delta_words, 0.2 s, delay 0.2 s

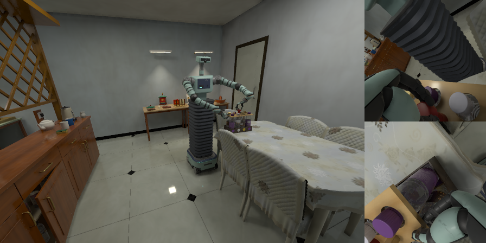R 544 466 1565, 95 0 32, 0 100 0, 2, tips 12 30 105, 17 45 106, 3 46 105. L 684 408 1611, -1 100 -1, 92 0 -40, 18, tips 9 -20 103, 18 -43 100, 6 -58 105. Base. Camera 675, -1 31 95, 100 4 0

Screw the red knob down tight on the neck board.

R right 4 up 1 away 2 tipaway 0 close 2t505528487i499479490m500494497 L left 5 up 1 near 3 cw 8 close 16t502468486i500501499m499516493 B500500500
